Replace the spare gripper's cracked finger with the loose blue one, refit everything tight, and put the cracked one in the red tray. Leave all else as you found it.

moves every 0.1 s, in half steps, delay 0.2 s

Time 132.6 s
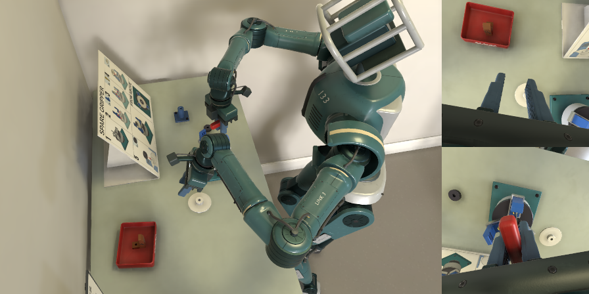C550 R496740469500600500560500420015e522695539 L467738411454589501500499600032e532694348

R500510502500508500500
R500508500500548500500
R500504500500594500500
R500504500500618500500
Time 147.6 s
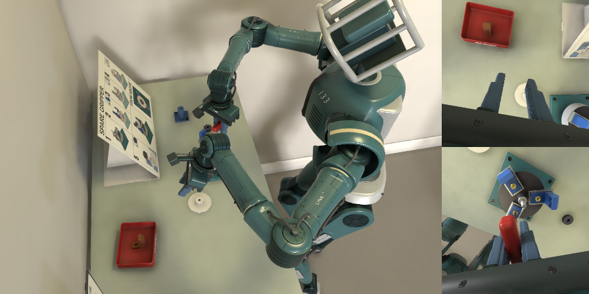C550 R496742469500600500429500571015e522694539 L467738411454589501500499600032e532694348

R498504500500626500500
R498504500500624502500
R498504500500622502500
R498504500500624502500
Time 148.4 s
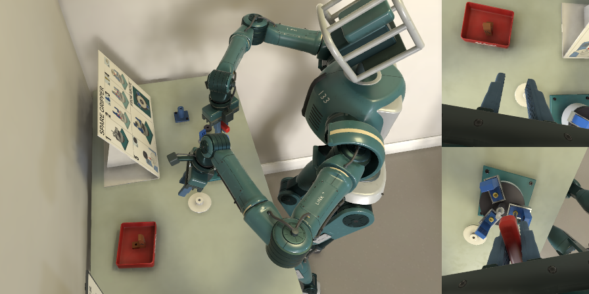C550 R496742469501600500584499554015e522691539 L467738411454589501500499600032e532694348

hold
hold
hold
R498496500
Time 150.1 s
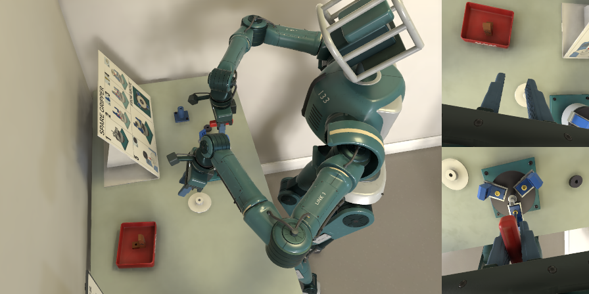C550 R496741469499600501467499594015e522693539 L467738411454589501500499600032e532694348

R500500500500378500500
R500500500500378500500
R500500500500378500500
R500500502500378500500
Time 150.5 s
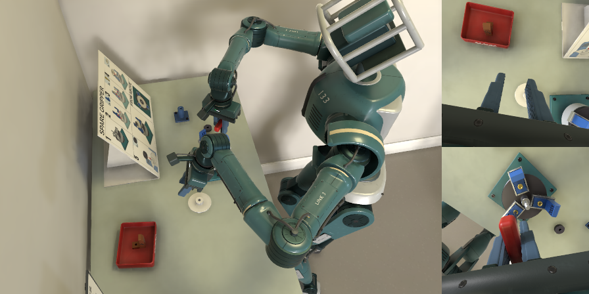C550 R496741469500600500406500533015e522694539 L467738411454589501500499600032e532694348

R500500502502378500500
R500500500502378498500
R500500500502376498500
R500500500500378498500
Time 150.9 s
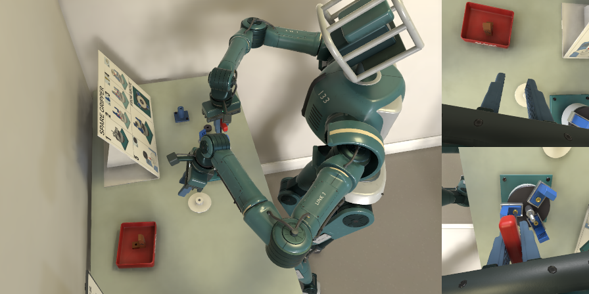C550 R496741469499600500415499448015e522695540 L467738411454589501500499600032e532694348

R500500500500378500500
R498500500500378500500
R498500500500376500500
R500500500500386500500
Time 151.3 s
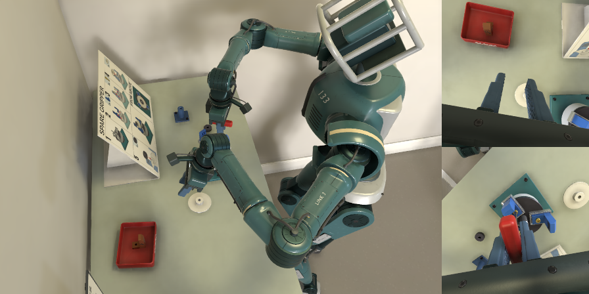C550 R496741469500600500487500401015e522696539 L467738411454589501500499600032e532694348

R500500500500426500500
hold
hold
R500500500500500500500
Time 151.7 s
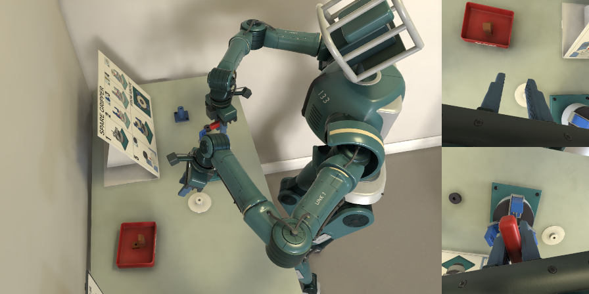C550 R496741469500600500558500419015e522697539 L467738411454589501500499600032e532694348

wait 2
R500502500
R500504500
R500508500
R500510500500506500500
R500508500500534500500
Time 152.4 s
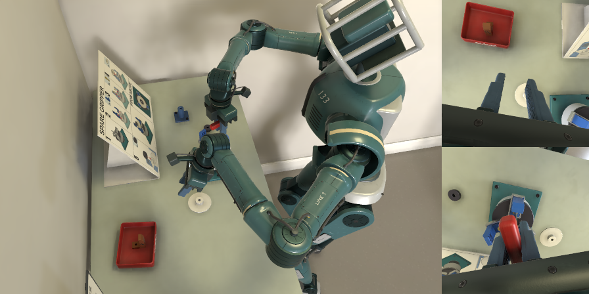C550 R496741469500600500560500420015e522697539 L467738411454589501500499600032e532694348

R500504500500566500500
R500504500500584500500
R500504500500586500500
R500504500500586500500
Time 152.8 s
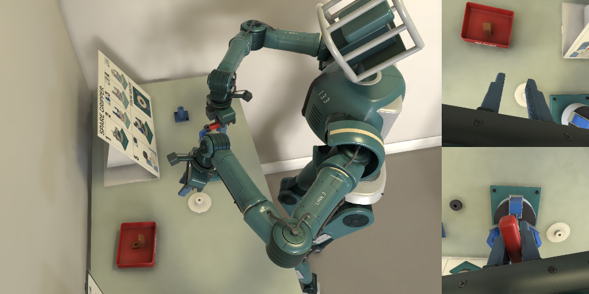C550 R496742469500600500539500408015e522697539 L467738411454589501500499600032e532694348

R500504500500588500500
R500504500500588500500
R500504500500586500500
R500504500500586502500
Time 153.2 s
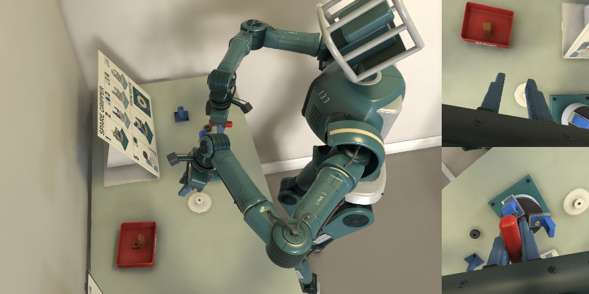C550 R496742469500600500478500402015e522697539 L467738411454589501500499600032e532694348

R500504500500588502500
R500504500500588500500
R500504500500588500500
R500504500500586500500
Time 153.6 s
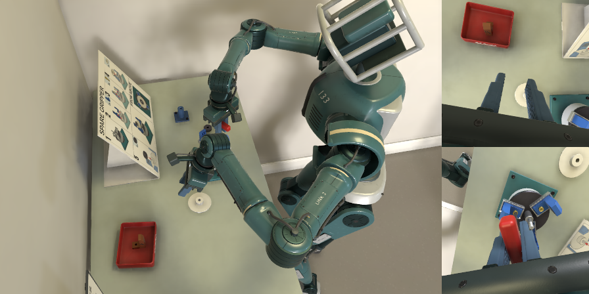C550 R496742469499600500425500434015e522696539 L467738411454589501500499600032e532694348

R500504500500586500500
R500504500500588500500
R500504500500588502500
R500504500500586502500
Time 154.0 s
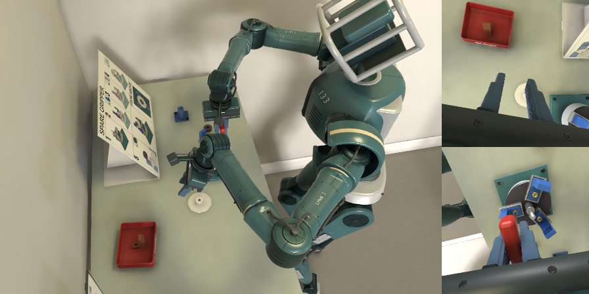C550 R496742469500600500401500490015e522696539 L467738411454589501500499600032e532694348

R498504500500588500500
R498504500500588500500
R498504500500588500500
R500504500500588502500
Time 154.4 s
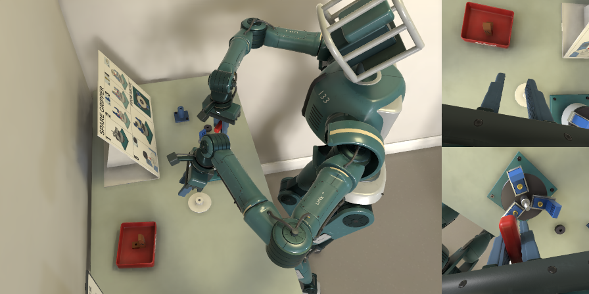C550 R496742469500600500414500551015e522695539 L467738411454589501500499600032e532694348

R500504500500588502500
R498504500500588502500
R498504500500586500500
R498504500500586500500
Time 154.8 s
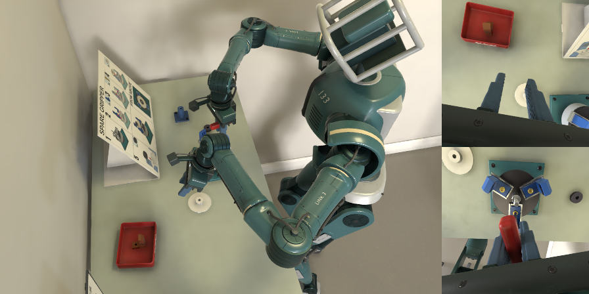C550 R496742469500600500460500592015e522695539 L467738411454589501500499600032e532694348

R498504500500588502500
R498504500500588502500
R498504500500588502500
R498504500500588500500
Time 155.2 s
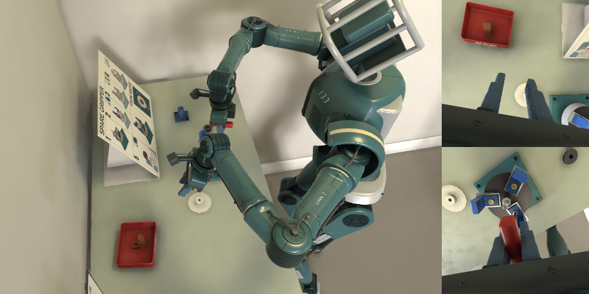C550 R496742469500600500521499598015e522694539 L467738411454589501500499600032e532694348

R498504500500590500500
R498504500500590502500
R498504500500586502500
R498502500500568500500
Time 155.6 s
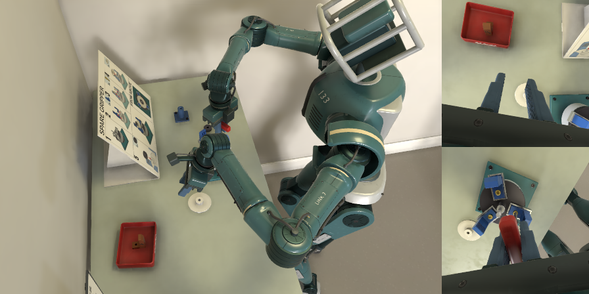C550 R496742469501600500574499567015e522693539 L467738411454589501500499600032e532694348

R500502500500548500500
R500500500500480500500
hold
hold
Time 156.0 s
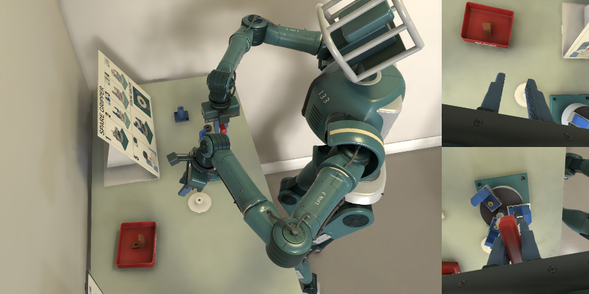C550 R496742469501600500596499527015e522692540 L467738411454589501500499600032e532694348

hold
hold
R500492500
R500480500
R500464498
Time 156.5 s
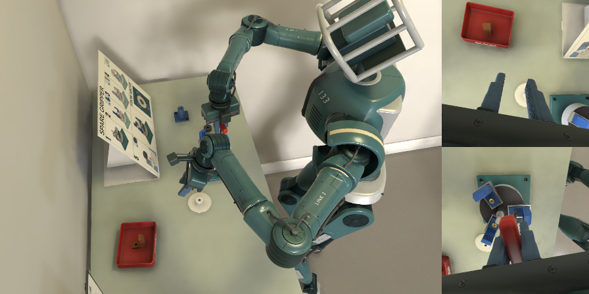C550 R496742469501600500591499541015e522693539 L467738411454589501500499600032e532694348

R500452498
R500446500
R500446502
R498450506
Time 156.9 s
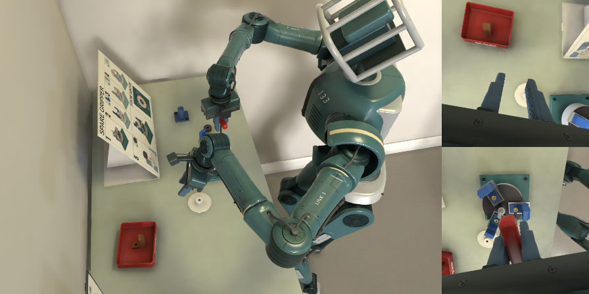C550 R496736469501600500591499541015e522689539 L467738411454589501500499600032e532694348

R490454514500502500500
R473472538500504500500
R455488565500508500500
R441504585500510500500
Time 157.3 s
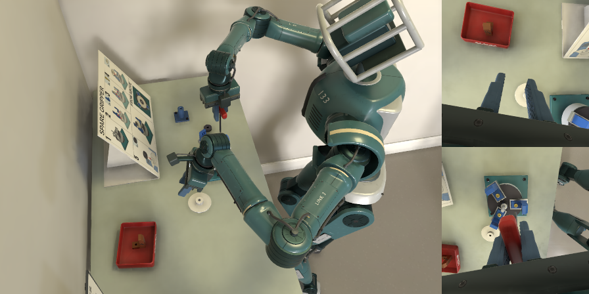C550 R495725471500600500591499541015e523684539 L467738411454589501500499600032e532694348

R435512593500510500500
R435522595500510500500
R437530595502510502500
R439542591502510502500
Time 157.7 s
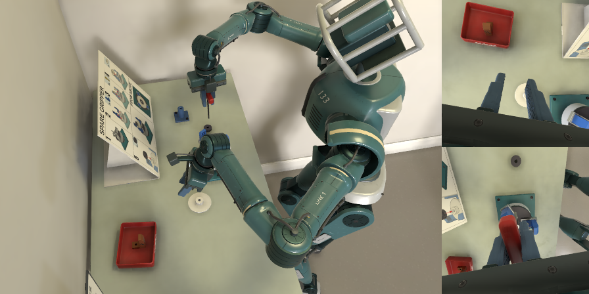C550 R484725487501600500594499535015e525685547 L467738411454589501500499600032e532694348

R439550589500510502500
R439554589500510500500
R441554587500510500500
R443554581502510502500
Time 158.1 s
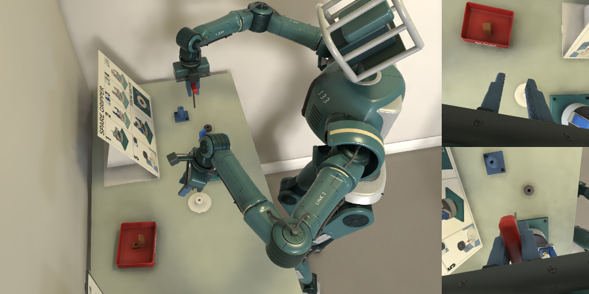C550 R471733506500600500596500528015e527690554 L467738411454589501500499600032e532694348

R449552573502508502500
R465552553500506502500
R480550530
R492540512
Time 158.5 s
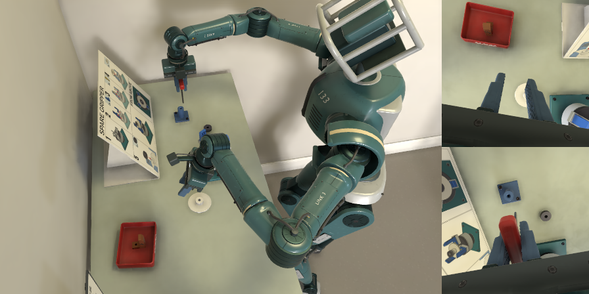C550 R459745523501600500598499522015e526695554 L467738411454589501500499600032e532694348

R496526502
R500514498
R500504498
hold
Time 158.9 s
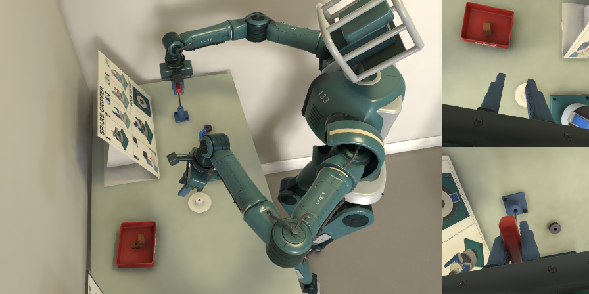C550 R456753527500600500598500520015e526699554 L467738411454589501500499600032e532694348

hold
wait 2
R500508500
R500516500
R500518500
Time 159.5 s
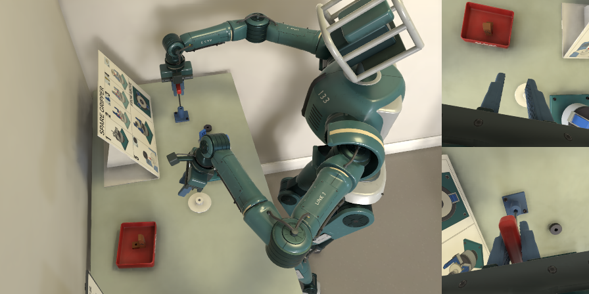C550 R456754527500600500598500520015e526700554 L467738411454589501500499600032e532694348

R500514500
R500508500
hold
R500500500
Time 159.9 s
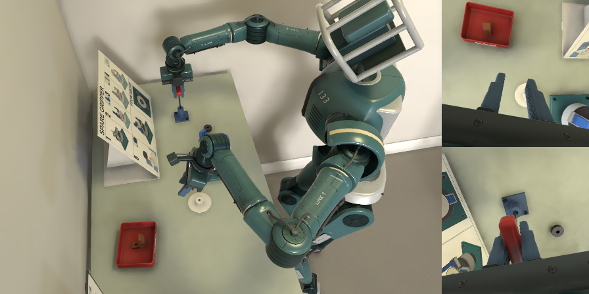C550 R456757527500600500598500520015e526701554 L467738411454589501500499600032e532694348

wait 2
R500506500
R500514500
R500528500
R500536500
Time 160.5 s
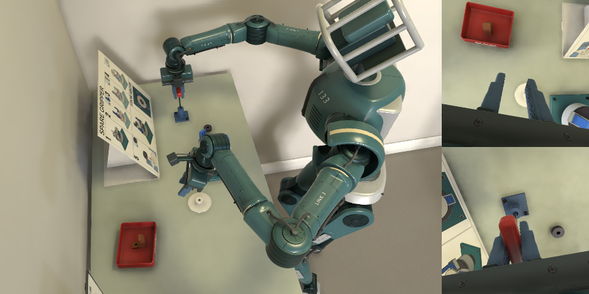C550 R456758527500600500598500520015e526702554 L467738411454589501500499600032e532694348

R500536500
R500530500
R500520500
R500512500
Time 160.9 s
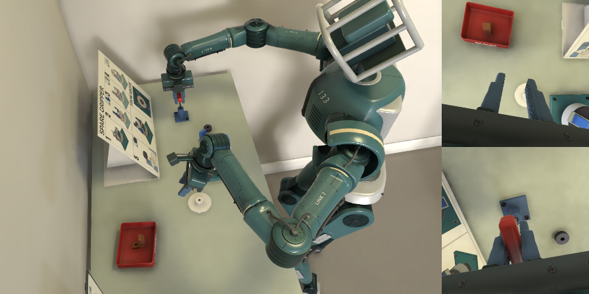C550 R456765527500600500598500520015e526705554 L467738411454589501500499600032e532694348

R500504500
hold
hold
R500502500500500500517
hold
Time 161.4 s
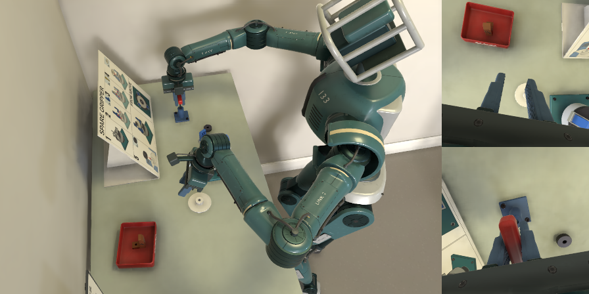C550 R456767527500600500598500520015e526706554 L467738411454589501500499600032e532694348

hold
R500500500
hold
hold
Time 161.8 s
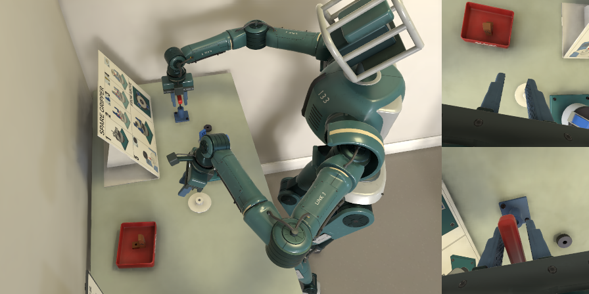C550 R456767527500600500598500520032e526706554 L467738411454589501500499600032e532694348

hold
hold
hold
R500492500 L506518510500502500511
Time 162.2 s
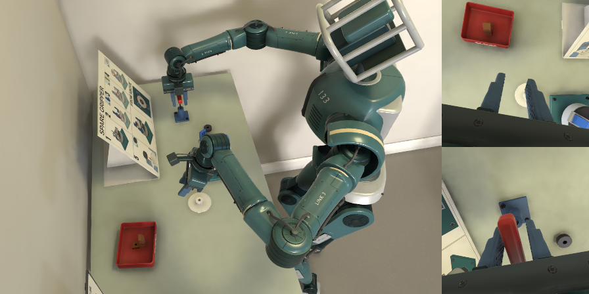C550 R456767527500600500598500520032e526706554 L467738411454589501500499600032e532694348

R500482500 L514540524500506498500
R500464500 L525570542500510498500
R500452500 L531592556500514498500
R500446500 L533606558500516498500
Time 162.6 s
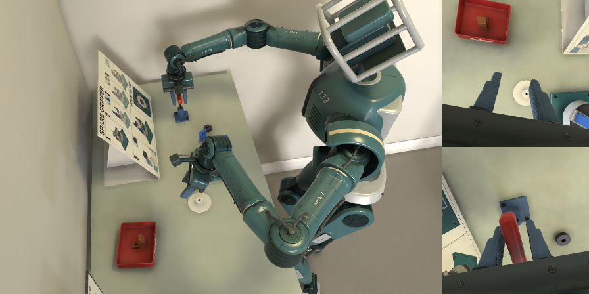C550 R456765527500600500598500520032e526706554 L468744414455589502503499600043e531695349

R500448500 L531606552500516498500e470530524
R500452500 L523586538500512498500
R500456500 L514558522500508498500
R500466500 L506528510
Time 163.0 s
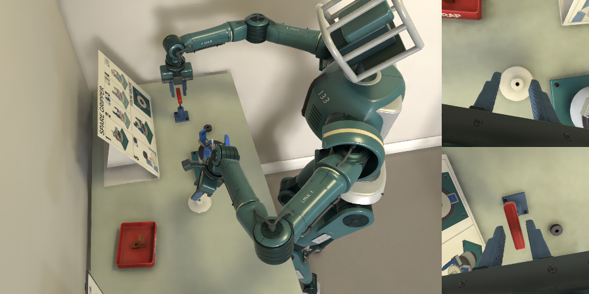C550 R456754527500600500598500520032e526700554 L475765426457590506514500599043e525701353

R500478498 L502510502
R500490500
L500500500
hold
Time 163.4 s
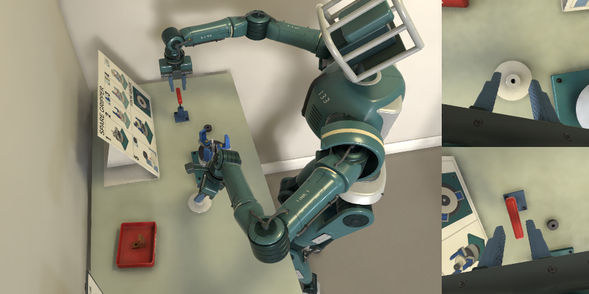C550 R456748527500600500598500520032e526697554 L476771428457590507516500599043e523704355

hold
L500506500
L500514500
L502528500
L502536500
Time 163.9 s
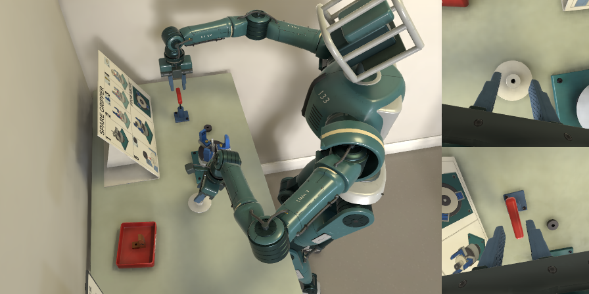C550 R456747527500600500598500520032e526697554 L476772428457590507516500599043e523704355

L502540500
L500534500
L500524500
L500516498
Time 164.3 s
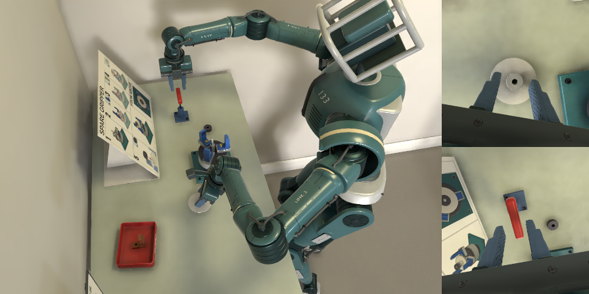C550 R456748527500600500598500520032e526697554 L476779428457590507516500599043e522707356

hold
L500502500
hold
hold
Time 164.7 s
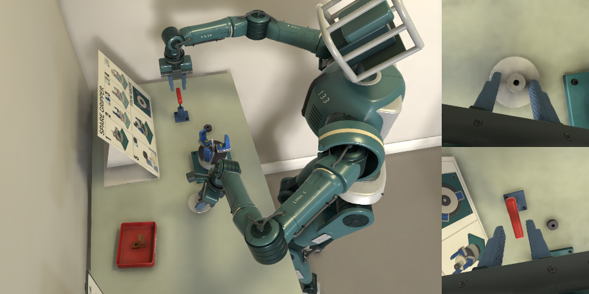C550 R456748527500600500598500520032e526697554 L476782427457590507516500599043e522709357

L500500500500500500472
hold
hold
hold
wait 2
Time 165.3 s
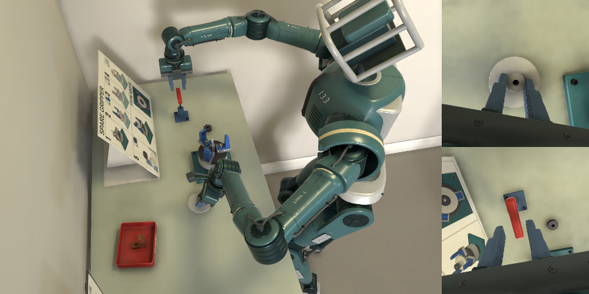C550 R456748527500600500598500520032e526697554 L476782427457590507516500599024e522709357

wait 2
L500490500
L500478500
L500460500e502478496
L500448502e504474492
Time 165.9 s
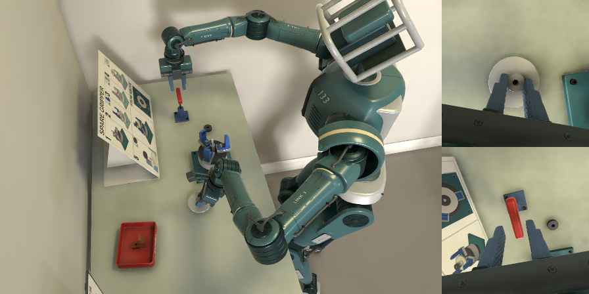C550 R456748527500600500598500520032e526697554 L476781427457590507516500599023e522708356

L502432508500502500500e504470492
L504420516e498468498
Re500500500 L506406526500504500500e492462508
L509398536500504500500e486458514
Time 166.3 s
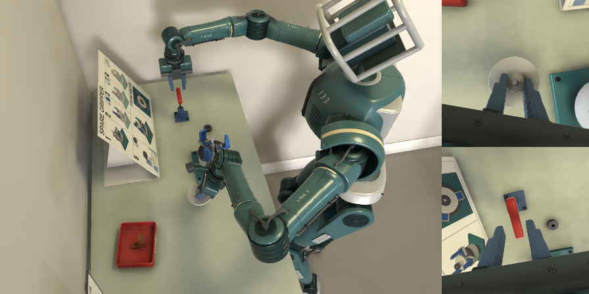C550 R456747527500600500598500520032e526697554 L476768429457590508517500599023e523703355

L511394544500504500500
L513398552500504500500
L517422570500504500500
L523450590500504500500
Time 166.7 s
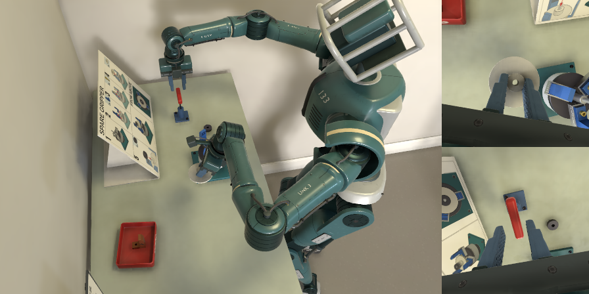C550 R456747527500600500598500520032e526697554 L478747437457590509519499598023e520695358

R500500500 L528476608500504500500e443470599
L528492612500506500500e450472605
L523510590e463488587
L517522562e475506560
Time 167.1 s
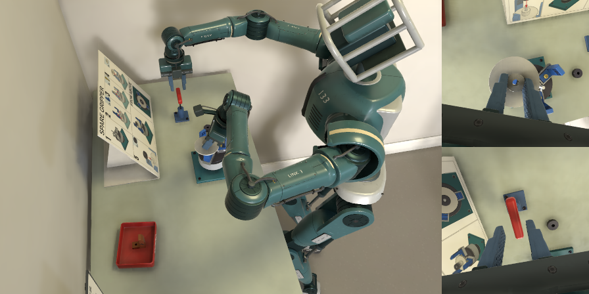C550 R456748527500600500598500520032e526697554 L483737456457590510522500597023e510688373

L508526530
L502522510
L502514500
hold
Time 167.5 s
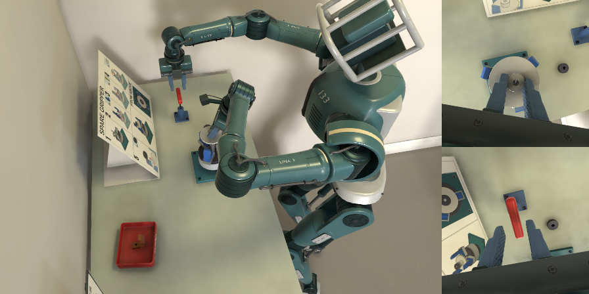C550 R456747527500600500598500520032e526697554 L486741468458590511523500597023e504687387

hold
L498500500
L498502500
L498508500
L500516502
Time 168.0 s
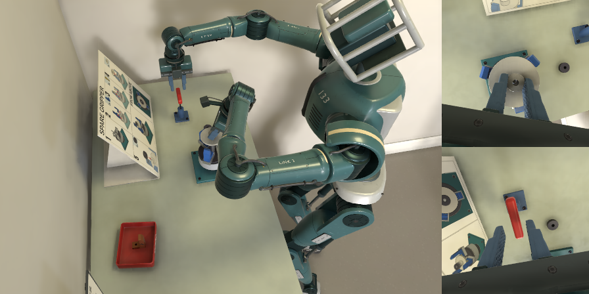C550 R456747527500600500598500520032e526697554 L486743468458590511524499597023e504688387

L500518502
L500514500
L500508500
L498506500
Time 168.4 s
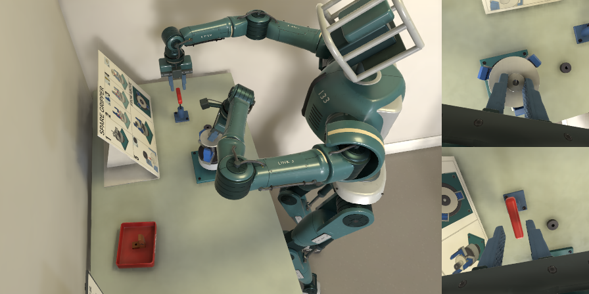C550 R456747527500600500598500520032e526697554 L486745468458590511524500597023e504690388

hold
hold
L498518500
L498536500
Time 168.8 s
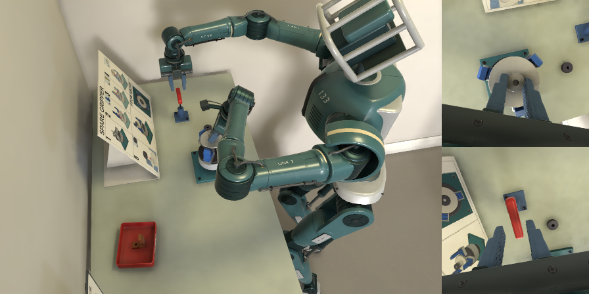C550 R456747527500600500598500520032e526697554 L486746468458590511524500597023e504690388

L500540500
L500530502
L500516502
hold
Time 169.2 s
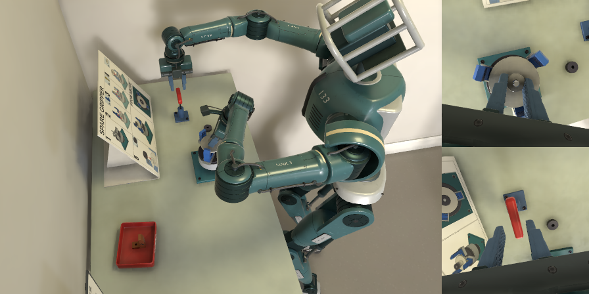C550 R456747527500600500598500520032e526697554 L486753468458590511524500597023e503694388

hold
L498500500500500500500
hold
hold
hold
L500500500
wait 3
L500500500500500500513
hold
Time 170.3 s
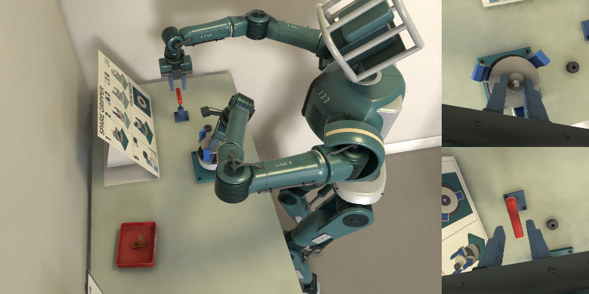C550 R456747527500600500598500520032e526697554 L486753468457590511524500597023e503694388

hold
hold
hold
hold
